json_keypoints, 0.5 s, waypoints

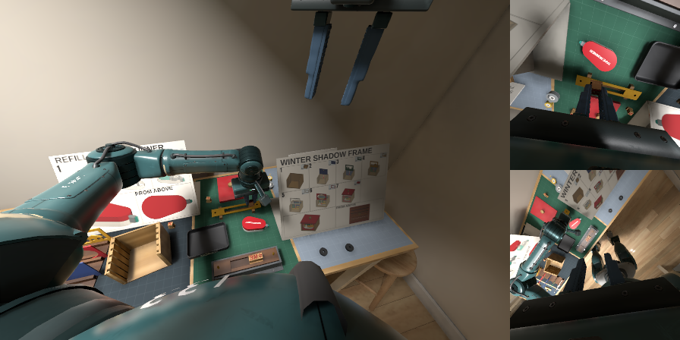R 352 -9 536, 1 0 -100, -21 -98 -1, 34. L 459 135 119, 13 5 -99, -52 85 -2, 15. Base. Head 15 43. Camera 109 22 608, 70 20 -68, 27 -96 0
{"right": {"points": [351.1, -9.1, 655.7, 357.4, 18.1, 535.8, 346.0, -35.1, 535.5]}, "left": {"points": [443.8, 129.2, 238.0, 450.1, 150.3, 118.7, 468.3, 120.4, 119.5]}, "base": [0.0, 0.0, 0.000], "head": [0.270, 0.751]}

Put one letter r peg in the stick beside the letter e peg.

{"right": {"points": [351.0, -9.2, 655.6, 357.5, 18.0, 535.8, 346.1, -35.2, 535.5]}, "left": {"points": [340.4, 98.3, 242.5, 335.8, 119.7, 123.7, 363.6, 114.6, 125.0]}, "base": [0.1, 0.2, 0.000]}
